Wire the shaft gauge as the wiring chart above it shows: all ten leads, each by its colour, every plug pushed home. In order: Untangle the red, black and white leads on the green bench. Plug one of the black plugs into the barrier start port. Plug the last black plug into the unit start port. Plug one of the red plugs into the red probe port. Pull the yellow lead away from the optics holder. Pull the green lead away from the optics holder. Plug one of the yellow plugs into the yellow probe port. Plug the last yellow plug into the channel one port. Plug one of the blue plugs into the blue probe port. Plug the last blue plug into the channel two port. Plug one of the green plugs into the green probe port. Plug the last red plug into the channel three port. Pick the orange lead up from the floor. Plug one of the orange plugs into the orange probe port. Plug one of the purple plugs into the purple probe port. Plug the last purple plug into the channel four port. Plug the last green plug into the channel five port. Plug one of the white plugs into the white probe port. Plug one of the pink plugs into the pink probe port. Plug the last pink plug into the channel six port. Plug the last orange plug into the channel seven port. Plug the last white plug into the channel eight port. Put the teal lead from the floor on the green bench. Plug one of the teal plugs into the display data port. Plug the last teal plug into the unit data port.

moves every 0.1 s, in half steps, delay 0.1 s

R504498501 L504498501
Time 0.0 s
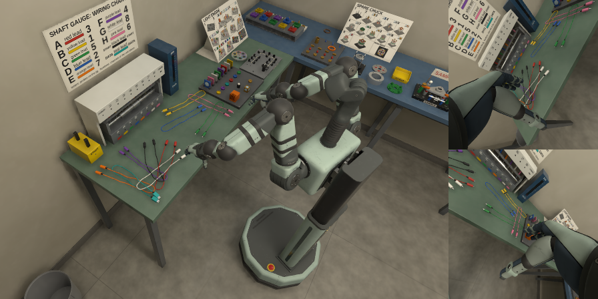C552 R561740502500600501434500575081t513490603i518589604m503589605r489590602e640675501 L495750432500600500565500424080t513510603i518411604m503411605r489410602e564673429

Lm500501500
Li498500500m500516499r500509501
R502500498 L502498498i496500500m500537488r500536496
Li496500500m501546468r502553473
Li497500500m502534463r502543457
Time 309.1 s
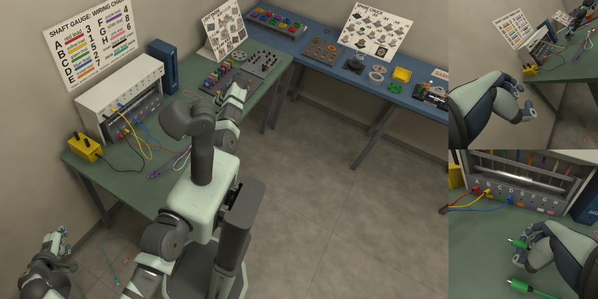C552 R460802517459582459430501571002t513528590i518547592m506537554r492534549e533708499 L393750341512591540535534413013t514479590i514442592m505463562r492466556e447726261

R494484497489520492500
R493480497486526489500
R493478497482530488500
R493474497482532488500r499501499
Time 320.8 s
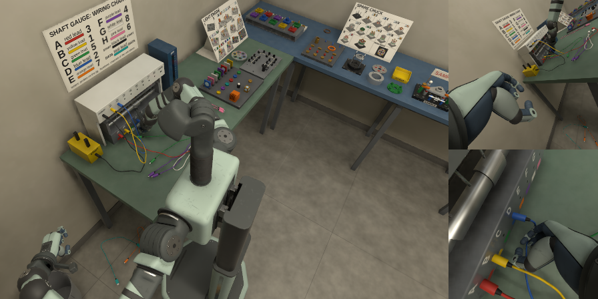C552 R406802512420560493541563566003t515527591i516548592m506537563r492533556e477705488 L392750340512591540535534413013t514479590i514442592m505463562r492466556e447727261

Rt500503500i500495500
Rt500504500i500495499
Rt500504499i501495498
Rt500505499i501496498
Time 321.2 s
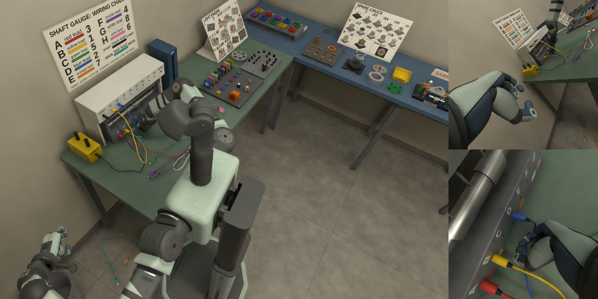C552 R406802512420560493541563566000t515531591i516542591m506537563r492533556e477705488 L392750340512591540535534413013t514479590i514442592m505463562r492466556e447727261

Rt500505500i500501500
hold
Rt500501500i499500500
R503496505t501502498i501496498m500500499r500500499
R502492509t501504496i501494496m500500497r500500497
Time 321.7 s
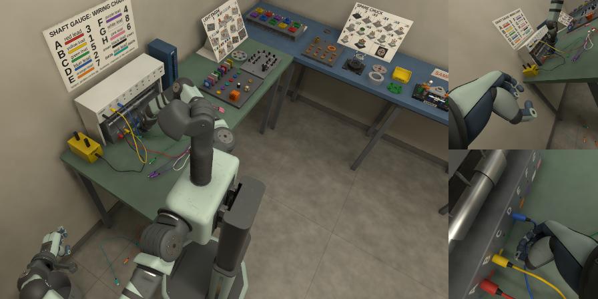C552 R406802512420560493541563566000t514534591i516543592m506537563r492533556e477705488 L392750340512591540535534413013t514479590i514442592m505463562r492466556e447727261

R496492511t501505496i501494496
R490494508m500500497r500500497
R485494505m500500497r500500498
R485494505r500500498
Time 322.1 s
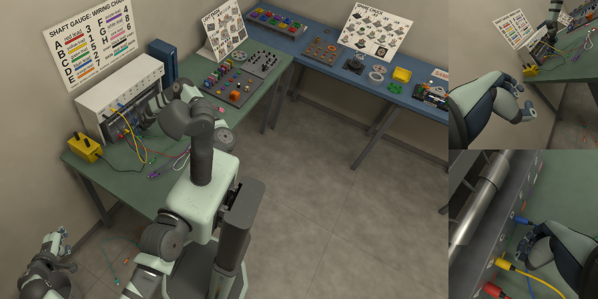C552 R405801514420560493541563566000t515533590i516542591m506537559r492534552e476705487 L392750340512591540535534413013t514479590i514442592m505463562r492466556e447727261

R491496504m500500497r500500498
Rr500500498
R506500499m500500497r500500498
R509500498r500501498
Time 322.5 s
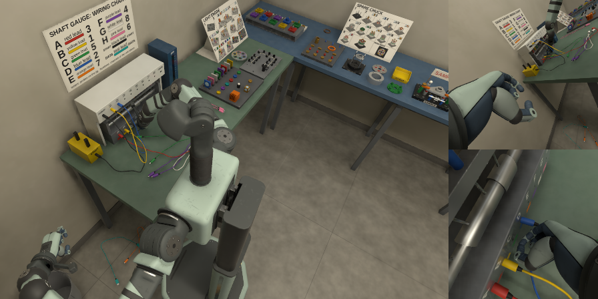C552 R403800515420560493541563566000t515533590i516542591m506537556r492534550e475705487 L392750340512591540535534413013t514479590i514442592m505463562r492466556e448727261

R511502498m500500498
R509502498m500501498r500501499
Rr500501499
hold
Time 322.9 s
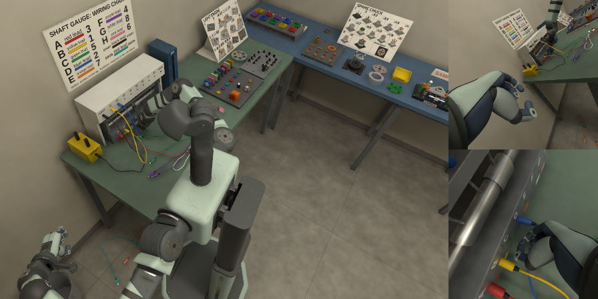C552 R404801514420560493541563566000t515533590i516542591m506538553r492535548e476705487 L392750340512591540535534413013t514479590i514442592m505463562r492466556e448727261

R504498501r500501499
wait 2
Rt500501499i500500499m500500502r500500502
Rt500494501i499509501m500499504r500498505
Rt500488502i498515501m500498507r500498506
Ri498514501m499499507r500499505
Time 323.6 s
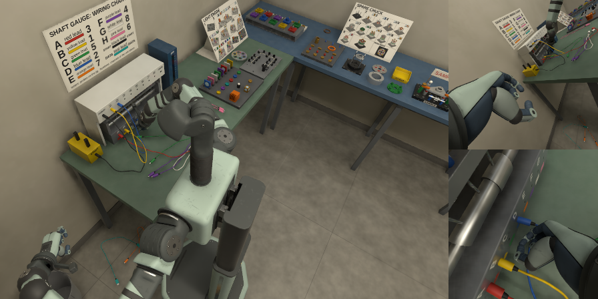C552 R404801514420560493541563566000t514532590i516544591m506538555r492535549e476705487 L392750340512591540535534413013t514479590i514442592m505463562r492466556e447727261

Rr500500504
R504500501t500497499i499505500m500501503
Ri500504500
Rm500500501
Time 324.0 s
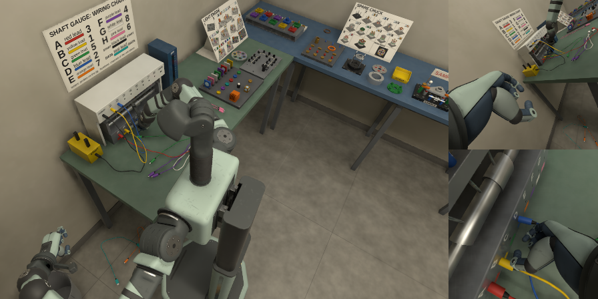C552 R404801514420560493541563566013t514522592i514557592m505537562r492534555e476705487 L392750340512591540535534413013t514479590i514442592m505463562r492466556e448727261

hold
Ri499501500
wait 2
R512494500
R518488500
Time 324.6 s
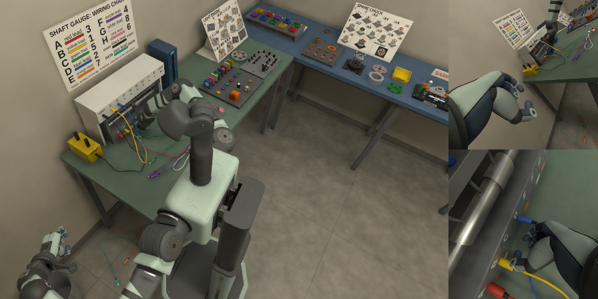C552 R404801514420560493541563566014t514521591i514559592m505537563r492534555e476705488 L392750340512591540535534413013t514479590i514442592m505463562r492466556e448727261

R531482498i500500499
R542478494
R554478484
R556476474502500498500
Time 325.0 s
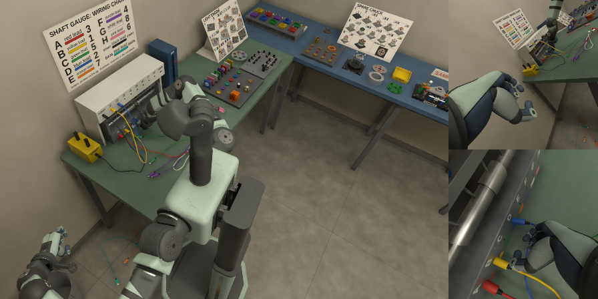C552 R409798514420560493541563566014t514521591i514558591m505537563r492534555e480702489 L392750340512591540535534413013t514479590i514442592m505463562r492466556e448727261

R554478474508498491500i500499501
R549480477515498487500
R544480484520496480500
R541478490523496474500
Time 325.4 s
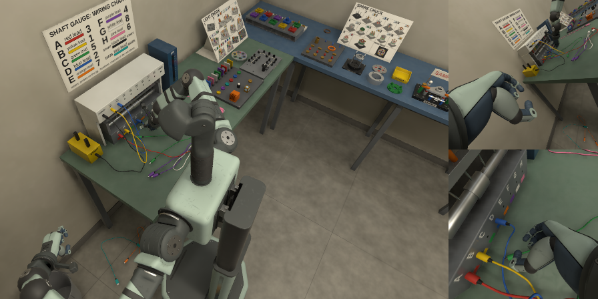C552 R420794509423564496543557570014t514521591i514558592m505537563r492534555e486695490 L393750340512591540535534413013t514479590i514442592m505463562r492466556e447727261

R538476493524494472500
R538478493523494474500
R532482494518496479500
R525488495513498484500
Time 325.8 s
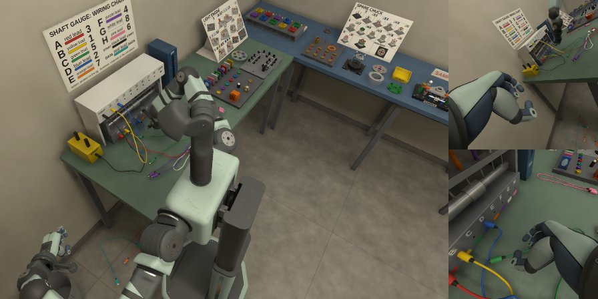C552 R429790508436577505549535580014t514521591i514558592m505537563r492534555e481688485 L392750340512591540535534413013t514479590i514442592m505463562r492466556e447727261

R515494499508500491500
hold
hold
hold
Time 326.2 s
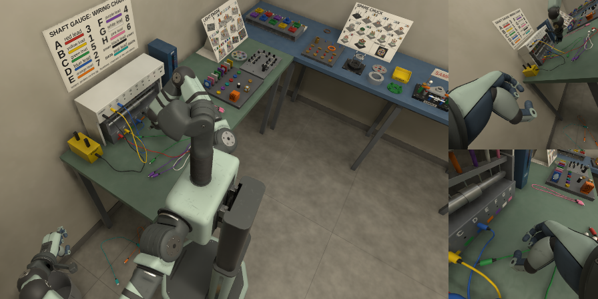C552 R432789507442581510551526582014t514521591i514558592m505537563r492534555e478687482 L392750340512591540535534413013t514479590i514442592m505463562r492466556e447727261

R505484497502492498500
R507468495507484497500
R512448492509476498500
R514440491511470496500
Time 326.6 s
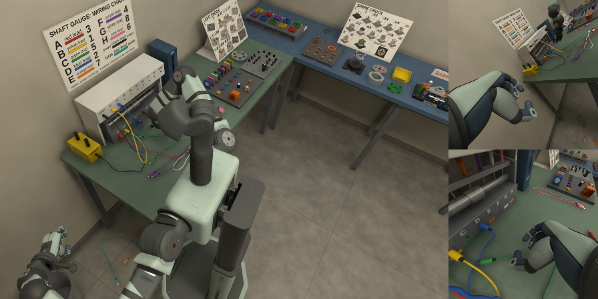C552 R432786507442581509547524585014t514521591i514558592m505537563r492534555e480684482 L392750340512591540535534413013t514479590i514442592m505463562r492466556e447727261

R512442490513466496500
R505458493515464499500
R493496497515464499500
R479536502513464498500
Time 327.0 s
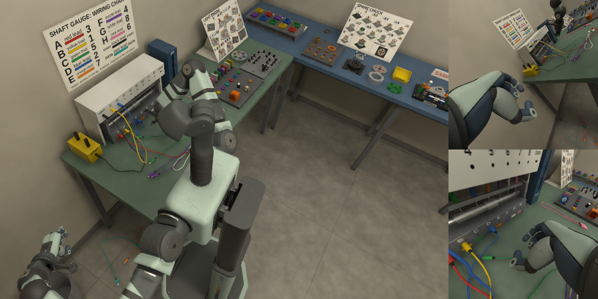C552 R434775504443582503526515596014t514521591i514558592m505537563r492534555e489676482 L393750340512591541535534413013t514479590i514442592m505463562r492466556e447727261

R468572506512464500500
R462590507514466501500
R462592505512472502500
R463584501509476504500
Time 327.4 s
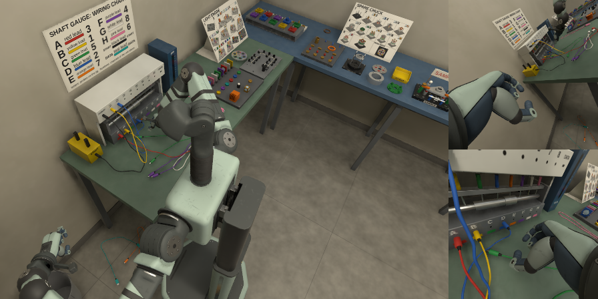C552 R428787505444582496501505600014t514521591i514558592m505537563r492534555e485686486 L392750340512591540535534413013t514479590i514442592m505463562r492466556e447726261

R470564498506484503500
R478544498
R488522498
hold
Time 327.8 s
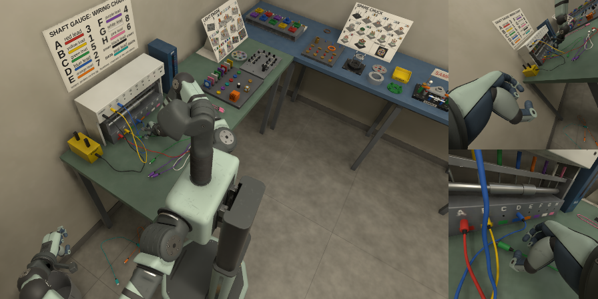C552 R421802505443582494489500599014t514521591i514558592m505537563r492534555e476699486 L392750340512591540535534413013t514479590i514442592m505463562r492466556e447727261

hold
hold
R489506502500498500500
R475514503
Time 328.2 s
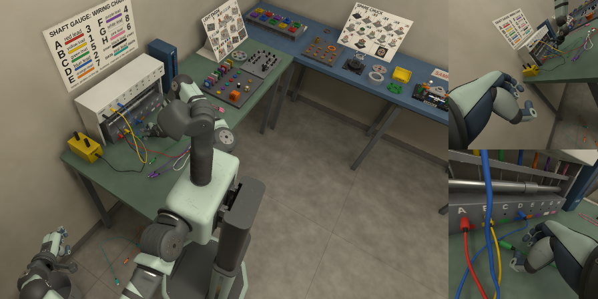C552 R420803505443582493489500599014t514521591i514558592m505537563r492534555e476700486 L393750340512591540535534413013t514479590i514442592m505463562r492466556e447727261

R471522504500496500500
R475524505
R485524503
R494522501500500500500
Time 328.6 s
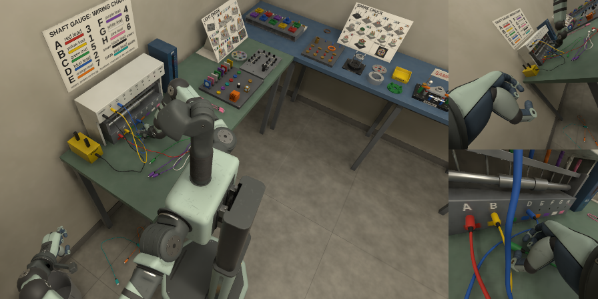C552 R414808506443582492487500599014t514521591i514558592m505537563r492534555e472705484 L392750340512591540535534413013t514479590i514442592m505463562r492466556e447727261

R498520500
R498514500
R500508500
hold
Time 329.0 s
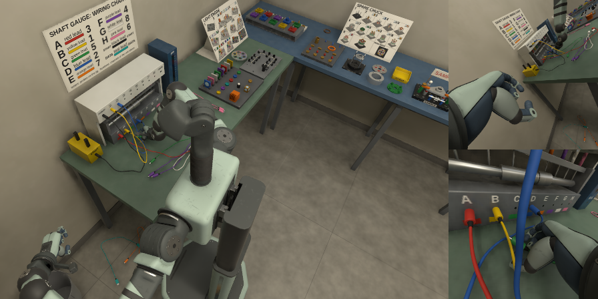C552 R413810506443582492487500599014t514521590i514557591m505537563r492534555e471708484 L392750340512591540535534413013t514479590i514442592m505463562r492466556e447727261

hold
hold
hold
hold
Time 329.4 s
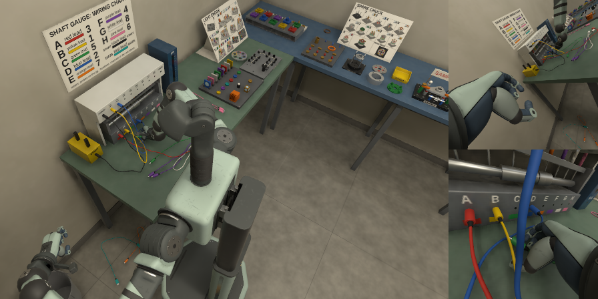C552 R413810506443582493487500599014t514521590i514557591m505537563r492534555e471708484 L392750340512591540535534413013t514479590i514442592m505463562r492466556e447726261

Rt499501500r500499500
R502502498t500503500i500497500
R502498500t500505500i500495500
R502496500
Ri501495500r500501500
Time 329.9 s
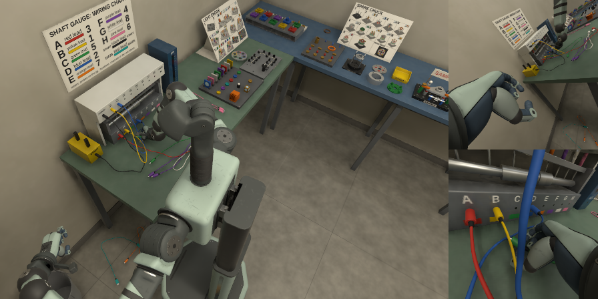C552 R413810506443582492487500599008t515525590i515554591m505536562r492533555e471708484 L392750340512591540535534413013t514479590i514442592m505463562r492466556e447727261

Rt500502500i501495500
Rt500502500i501495500
Rt500501500i500497500
Rt500502498i500496498m500500499
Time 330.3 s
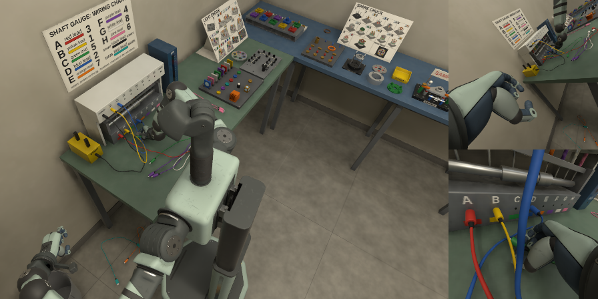C552 R413810505443582492487500599004t514526591i515550592m505536562r492534555e471708484 L392750340512591540535534413013t514479590i514442592m505463562r492466556e447727261

R502494500501500494500t501507496i501492495m500500497r500500497
R504486501501500486500t501511495i502489494
R504480499503500476500m500500497
R508480500504500468500m500500497r500500498
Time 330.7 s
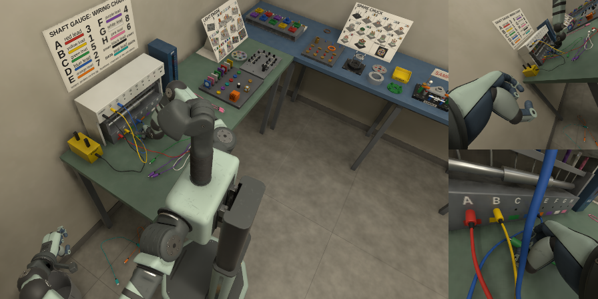C552 R414809506449586493487501599003t514527590i515548591m505537560r492534553e470706483 L392750340512591540535534413013t514479590i514442592m505463562r492466556e447727261

R508482502505500464500r500500498
R508482502505500464500m500500497r500500498
R508484502503500462500r500500498
R508484502503500462500
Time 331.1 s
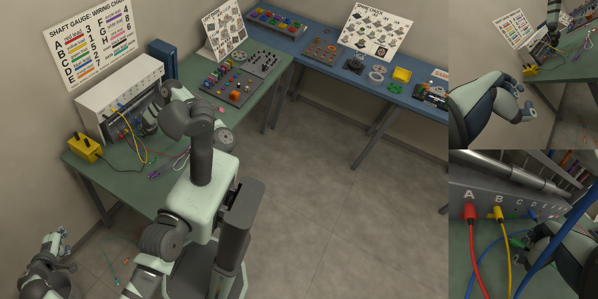C552 R416805506475597496487500599002t514527590i515548591m505537556r492534550e465700477 L392750340512591540535534413013t514479590i514442592m505463562r492466556e447727261

R508486502505500466500m500500498r500500498
R508488500504500470500
R506492501502500480500
R504496501502500490500m500501499r500501499
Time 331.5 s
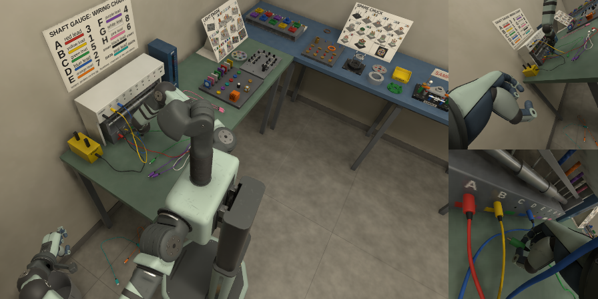C552 R418803506496600499487500599002t514527590i515548591m505537554r492534548e460699471 L392750340512591540535534413013t514479590i514442592m505463562r492466556e448727261

hold
hold
hold
R514496503493506503500t502514493i503488492r500501499
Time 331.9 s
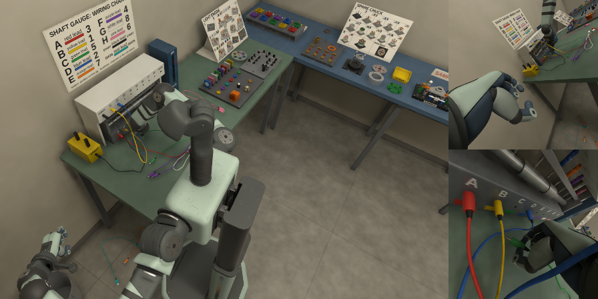C552 R418803506497600500487500599003t514527590i515548591m505538553r492535548e460699470 L392750340512591540535534413013t514479590i514442592m505463562r492466556e448727261

R527494505489512506500i503487492
R543490508484518511500t502515493i503486492
R554490506479522512500
R560488508475526513500
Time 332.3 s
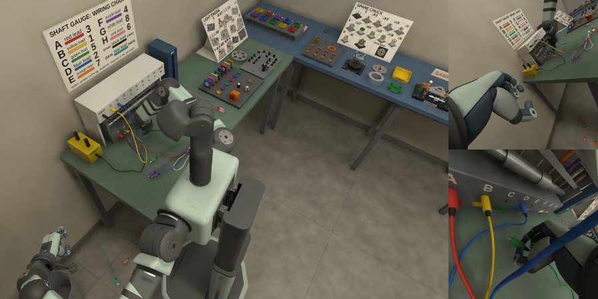C552 R425801507490599489498510599002t514527590i515548591m505538553r492536547e467695477 L392750340512591540535534413013t514479590i514442592m505463562r492466556e448727261

R560488508475526515500
R550490506476526518500
R538492503477526516500
R520496500477526516500
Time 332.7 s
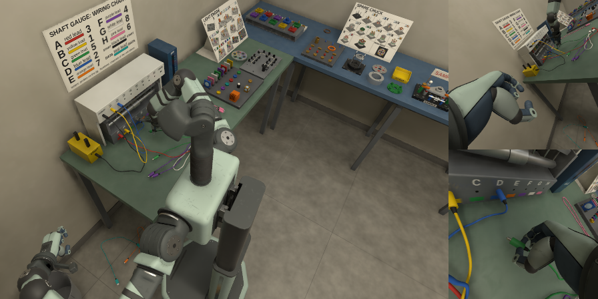C552 R434799507478595477512526596002t514528590i515548591m505538553r492536547e478692485 L392750340512591540535534413013t514479590i514442592m505463562r492466556e448727261

R508498500476528518500
R500500498478528518500
R500500498480526519500
R499500496480526520500
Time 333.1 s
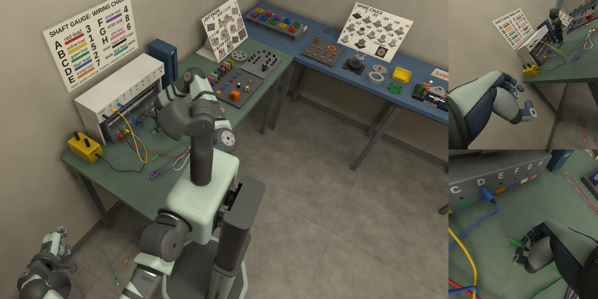C552 R434799507461586468526544586002t514528590i515548591m505538553r492536547e488693491 L392750340512591540535534413013t514479590i514442592m505463562r492466556e447727261

R499500496480526520500
R499500496480526520500
R499500496481526523500
R497500495481526523500
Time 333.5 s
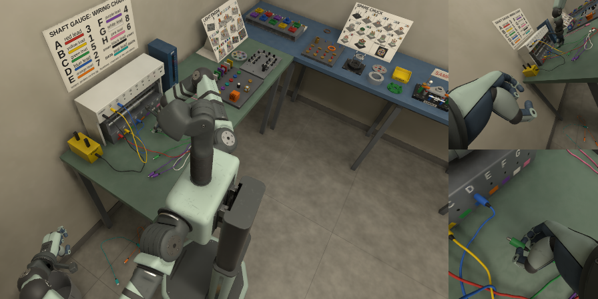C552 R433799506441573465534562571002t514528590i515548591m505538553r492536547e498697496 L392750340512591540535534413013t514479590i514442592m505463562r492466556e447727261

R493502495483526523500
R479504494483526523500
R466508495483526523500
R451508499486524522500
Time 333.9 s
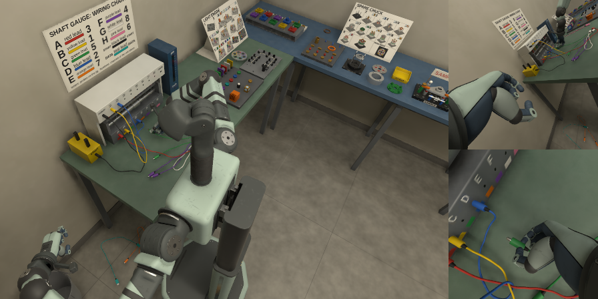C552 R429799505426559468535574558002t514528590i515548591m505538553r492536547e503701498 L393750340512591540535534413013t514479590i514442592m505463562r492466556e447727261

R442512503488520518500
R440510513493514513500
R447510520497508507500
R459508523
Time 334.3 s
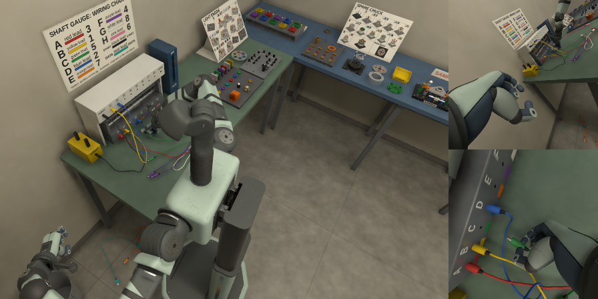C552 R415801507416548475532582547002t514528590i515548591m505538553r492536547e495708497 L392750340512591540535534413013t514479590i514442592m505463562r492466556e447726261

R472506519
R488502510
hold
R502498500
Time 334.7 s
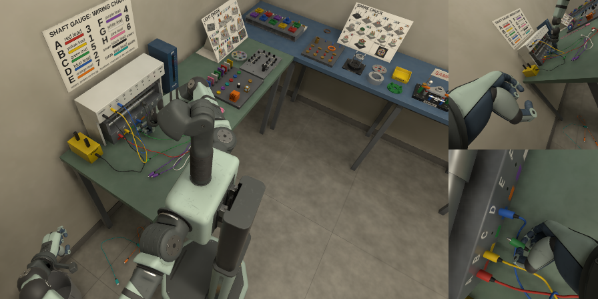C552 R411802510416548475532582547002t514528590i515548591m505538553r492536547e492709496 L392750340512591540535534413013t514479590i514442592m505463562r492466556e447727261

hold
R498498502
R480498510498498498500
R464500519499496494500
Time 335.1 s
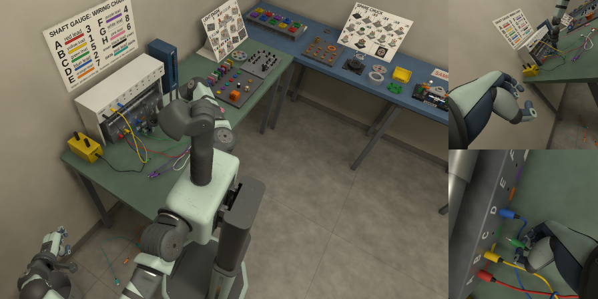C552 R410802511416548474532582547002t514528590i515548591m505538553r492536547e490710495 L393750340512591540535534413013t514479590i514442592m505463562r492466556e447727261

R468500516
R482500509t502516492i503485491m500500499
R491496506
R493496507
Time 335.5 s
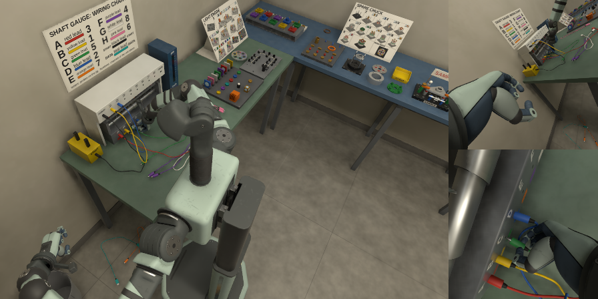C552 R405803513418550473534581547002t514528590i515548592m505538553r492536547e485711493 L392750340512591540535534413013t514479590i514442592m505463562r492466556e447727261

R495496505
hold
hold
R497496504t503517491i503484490
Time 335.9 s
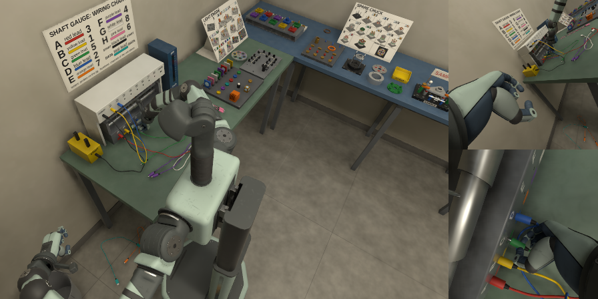C552 R404802513418550473534581547002t513528590i516548592m505538552r492536547e484712493 L393750340512591540535534413013t514479590i514442592m505463562r492466556e447727261

R499494506t504518490i504483489
R499492506
R498492508
R494492509
